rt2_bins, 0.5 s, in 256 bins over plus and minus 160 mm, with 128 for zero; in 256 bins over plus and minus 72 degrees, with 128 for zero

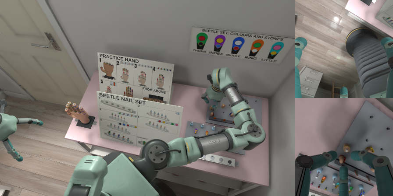R 101 -679 89, 0 0 -100, -84 -54 0, 30, tips 0 -23 146, 20 12 146, -20 11 146. L 441 99 398, 0 0 -100, 0 -100 0, 142, tips 0 82 147, 71 -41 147, -71 -41 147. Base. Camera -131 -108 1149, 41 -28 -87, -68 -73 -8

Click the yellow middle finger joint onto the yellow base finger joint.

0 126 127 115 128 128 128 201 128 128 128 128 128 128 128 128 128 128 128 128 128 128 128 0 128 128 128 128 128 128 128 128 128 128 128 128
